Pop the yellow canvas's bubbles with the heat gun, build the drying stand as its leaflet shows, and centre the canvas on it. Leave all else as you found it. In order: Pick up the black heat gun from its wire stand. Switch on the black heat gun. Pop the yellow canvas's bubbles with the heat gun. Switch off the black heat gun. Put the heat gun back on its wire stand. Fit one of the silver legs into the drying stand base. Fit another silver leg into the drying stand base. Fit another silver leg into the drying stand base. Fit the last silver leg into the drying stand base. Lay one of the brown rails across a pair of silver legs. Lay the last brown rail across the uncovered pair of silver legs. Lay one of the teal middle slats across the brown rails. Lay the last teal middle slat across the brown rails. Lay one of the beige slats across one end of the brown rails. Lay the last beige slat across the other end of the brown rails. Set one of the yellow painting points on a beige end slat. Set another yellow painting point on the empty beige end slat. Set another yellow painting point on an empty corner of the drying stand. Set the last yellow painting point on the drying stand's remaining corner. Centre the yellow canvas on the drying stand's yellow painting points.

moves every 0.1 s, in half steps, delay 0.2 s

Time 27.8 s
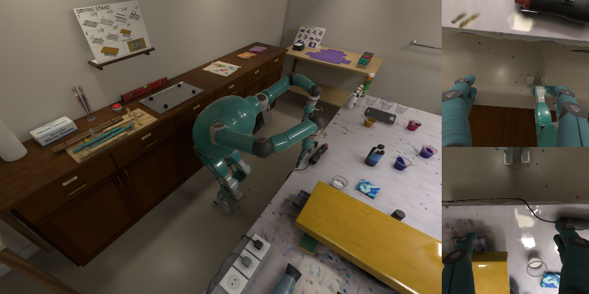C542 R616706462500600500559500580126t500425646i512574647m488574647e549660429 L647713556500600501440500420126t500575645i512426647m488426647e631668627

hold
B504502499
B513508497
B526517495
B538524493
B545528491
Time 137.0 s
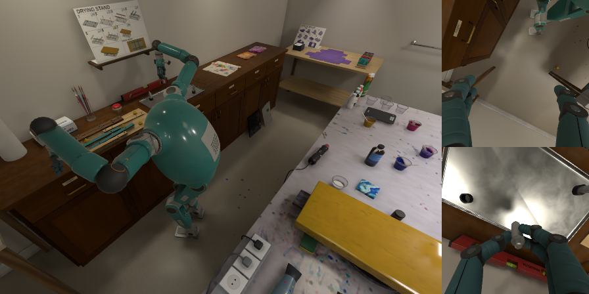C542 R389677659500600499485499401009t500487644i512513646m488512645e451638622 L354665393500600500599500485126t500575645i512426646m488426647e417630359

R545532580
R537550564
R524558543
R511546521
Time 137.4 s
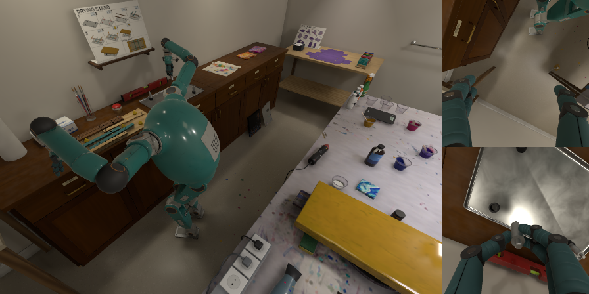C542 R400682677500600499485499401009t500487644i512513646m488512645e449638623 L354665393500600500599500485126t500575645i512426646m488426647e417630359

R502522507
hold
hold
Rt500519491
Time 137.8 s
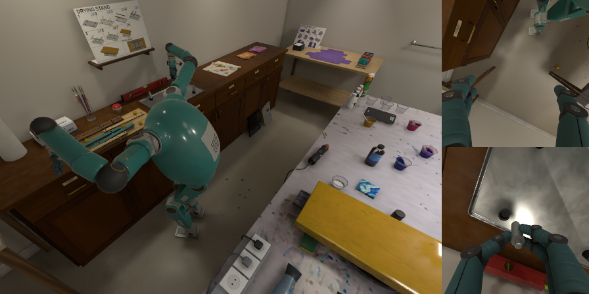C542 R402690682500600500485500401009t500487644i512513646m488512645e448639623 L354665393500600500599500485126t500575645i512426646m488426647e417630359

hold
hold
hold
R514508516495500503500
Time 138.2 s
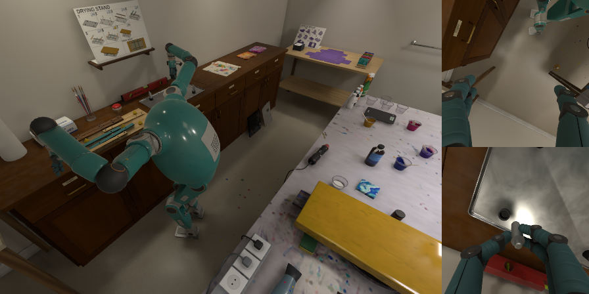C542 R402690682500600500485500401009t500487644i512513646m488512645e448639623 L354665393500600500599500485126t500575645i512426646m488426647e417630359

R526520534491500504500
R526524536493500502500
R520522528496500501500
R513518514498500501500
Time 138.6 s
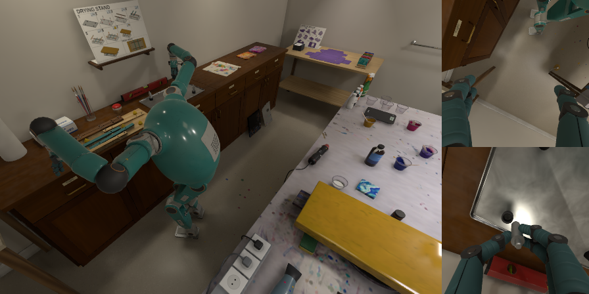C542 R406693686499600496485496401009t500487644i512513646m488512645e444640625 L354665393500600500599500485126t500575645i512426646m488426647e417630359

R503516503
R502516501
R500516500
R500518500
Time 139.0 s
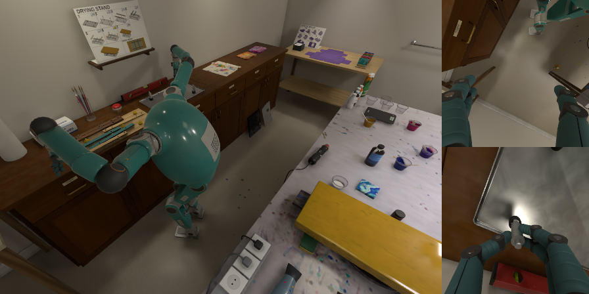C542 R408698689498600494485494401009t500487644i512513646m488512645e442640625 L354665393500600500599500485126t500575645i512426646m488426647e417630359

R500518500
R500516500
R500514500
R500510500
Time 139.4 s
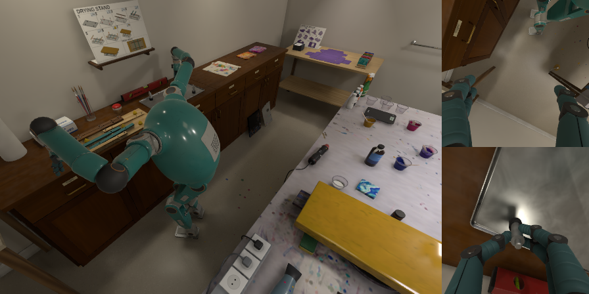C542 R408701689498600494485494401009t500487644i512513646m488512645e443641625 L354665393500600500599500485126t500575645i512426646m488426647e417630359

hold
hold
Rt500514494i500487495m500488495
Rt500505498i500496498m500496498
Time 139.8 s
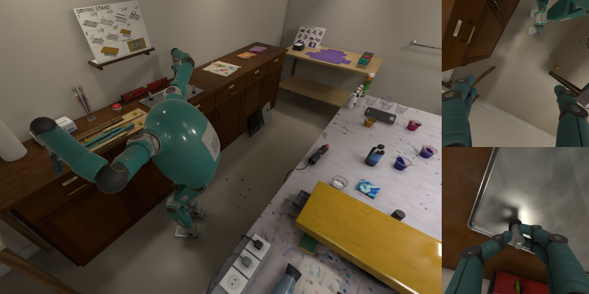C542 R408702689498600494485494401009t500487644i512513646m488512645e443641625 L354665393500600500599500485126t500575645i512426646m488426647e417630359

Rt500499500i500501500m500501500
Rt500498500i500502500m500502500
Rt500497500i500503500m500503500
Rt500496500i500503500m500504500
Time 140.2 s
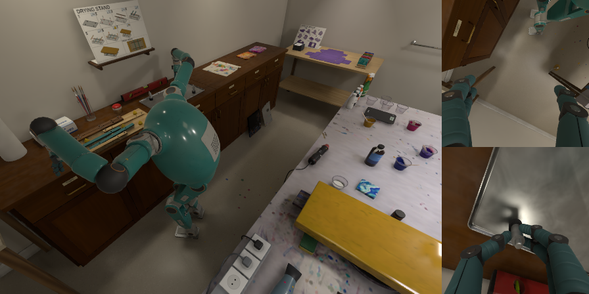C542 R408702689498600494485494401012t500486644i512515646m488514646e443641625 L354665393500600500599500485126t500575645i512426646m488426647e417630359

Rt500492500i500507500m500508500
Rt500494501m500506501
Rt500495501
Rm500502501
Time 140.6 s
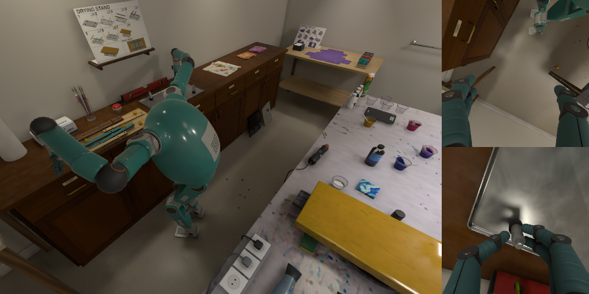C542 R408703689498600494485494401024t500479644i512520646m488520646e443641625 L354665393500600500599500485126t500575645i512426646m488426647e417630359

hold
hold
R500494500
R500470500
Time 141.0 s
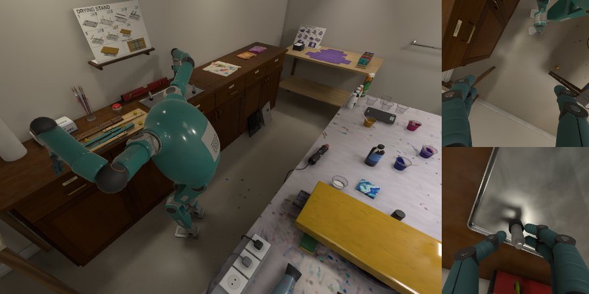C542 R408703689498600494485494401029t500476645i512523646m488522647e443641625 L354665393500600500599500485126t500575645i512426646m488426647e417630359

R499442498
R490428485500506500500
R478432467498510499500
R460454442499518498500
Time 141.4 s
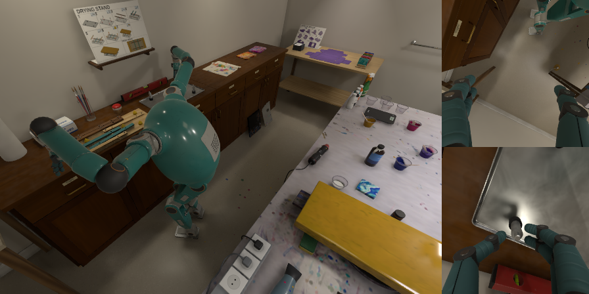C542 R407692688497600494484494402030t500476645i512523646m488522647e443639625 L354665393500600500599500485126t500575645i512426646m488426647e417630359

R446478422501524498500e538498489
R441494412501528498500e536502491
R439500409500532500500e522500494
R439502409498534499500e512498495
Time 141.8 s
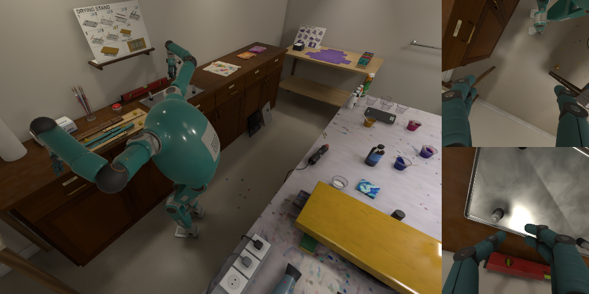C542 R398685674498600495470495405030t500476645i512523646m488522647e450638623 L354665393500600500599500485126t500575645i512426646m488426647e417630359

R439502411498532499500e500498500
R439502411500532500500e493498502
R439504411498532499500
R439502411498532499500
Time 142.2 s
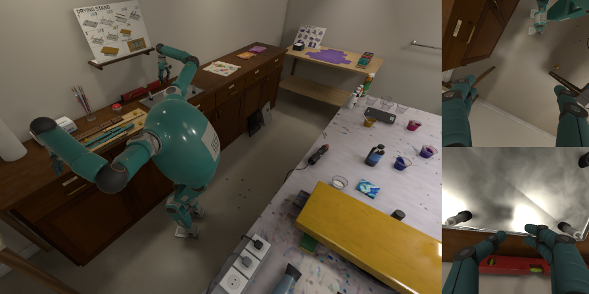C542 R383685652497600496445496416030t500476645i512523646m488522647e451638622 L354665393500600500599500485126t500575645i512426646m488426647e417630359

R439500411500534500500
R441502412500534500500
R441502412498532499500
R441502412498532499500
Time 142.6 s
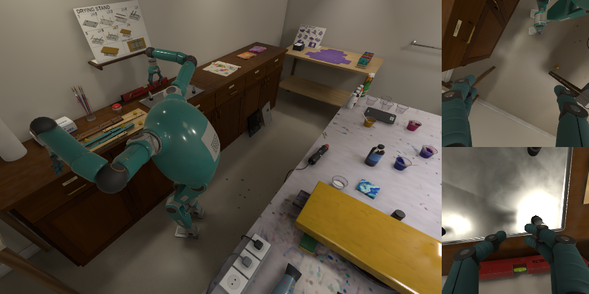C542 R371686635497600497428496430030t500476645i512523646m488522647e444637624 L354665393500600500599500485126t500575645i512426646m488426647e417630359

R441502412500534500500
R440500414500534500500
R438500413498532499500
R439502411498532499500
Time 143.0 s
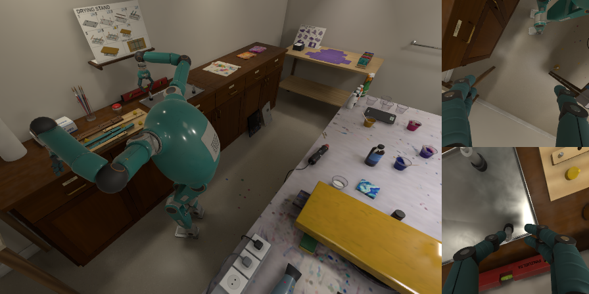C542 R358686615497600498413496450030t500476645i512523646m488522647e431638626 L354665393500600500599500485126t500575645i512426646m488426647e417630359

R441502412500532500500
R441500412500532500500e410500487
R439500411500534500500e410498480
R439500411500534500500e406502473
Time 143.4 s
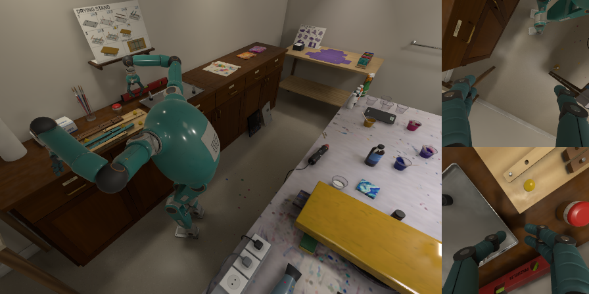C542 R344686596498600498404497472030t500476645i512523646m488522647e411640625 L354665393500600500599500485126t500575645i512426646m488426647e417630359

R441504412501532498500e404502464
R438500413500532500500e408498457
R440502414500532500500e413498452
R441502412500532500500
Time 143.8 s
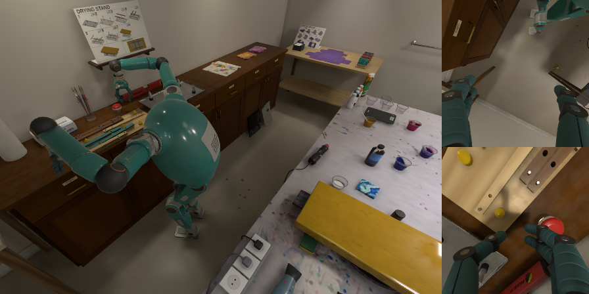C542 R331686576499600499400499497030t500476645i512523646m488522647e390640617 L354665393500600500599500485126t500575645i512426646m488426647e416630359

R439502411500532500500
R439502411500532500500
R441500412500532500500
R441500412499532502500e436492421
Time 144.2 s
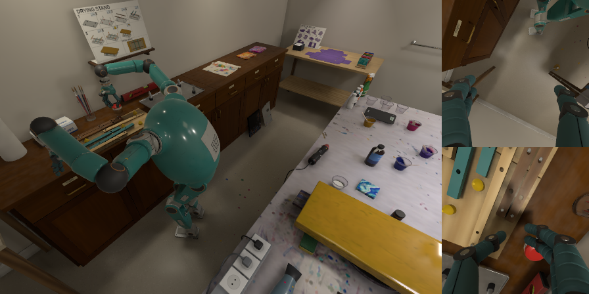C542 R316687554500600500403500525030t500476645i512523646m488523647e372640603 L354665393500600500599500485126t500575645i512426646m488426647e417630359

R441502412499532502500
R441500412500532500500
R440502414500532500500
R443518417500528500500
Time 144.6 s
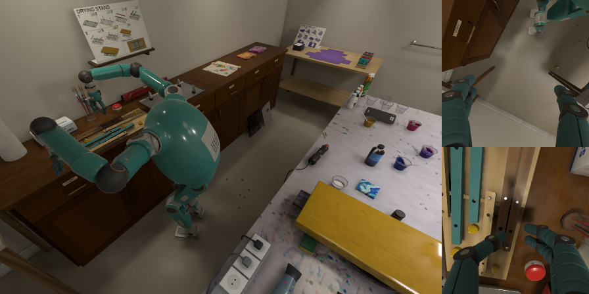C542 R303687534500600500412500548030t500476645i512523646m488523647e358639584 L354665393500600500599500485126t500575645i512426646m488426647e417630359

R448534424500522500500
R461548444499512502500
R478552467e486522465
R491534487499500502500
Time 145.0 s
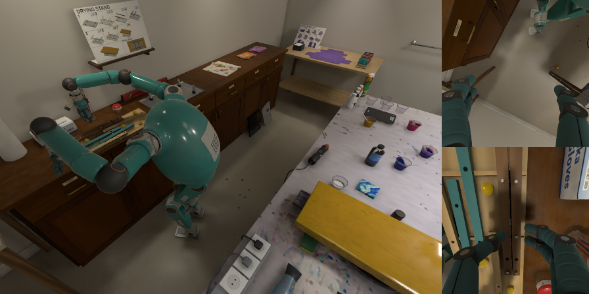C542 R292692519501600500421501561030t500476645i512523646m488523647e350644564 L354665393500600500599500485126t500575645i512426646m488426647e417630359

R499512498
hold
hold
hold
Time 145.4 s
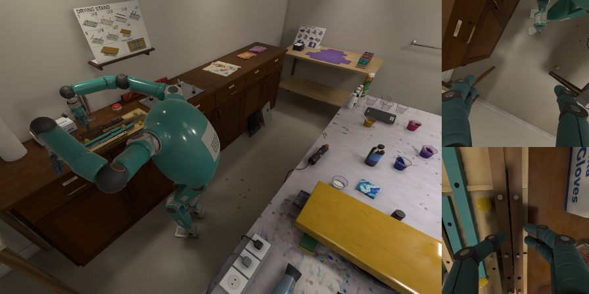C542 R291698517500600500421500562030t500476645i512523646m488523647e349645563 L354665393500600500599500485126t500575645i512426646m488426647e417630359

R495518511
R491534520499502502500
R493536517
R496528507
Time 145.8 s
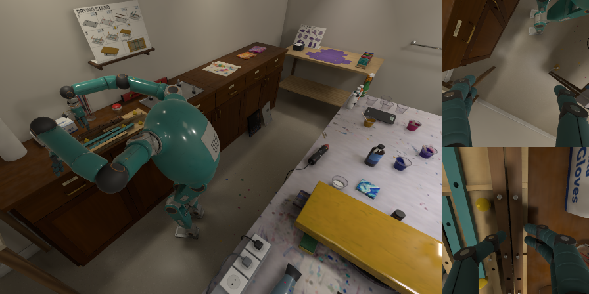C542 R290701518500600500421500562030t500476645i512523646m488523647e349647564 L354665393500600500599500485126t500575645i512426646m488426647e417630359

R494516507
R487510511
R484512514
R484508512t500500501
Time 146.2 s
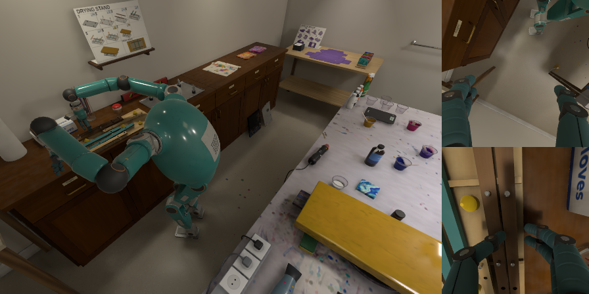C542 R288704521499600499422500562030t500476645i512523646m488523647e349649565 L354665393500600500599500485126t500575645i512426646m488426647e417630359

R490496508
R498486501
R507482496502500501500t500502500
R513484491
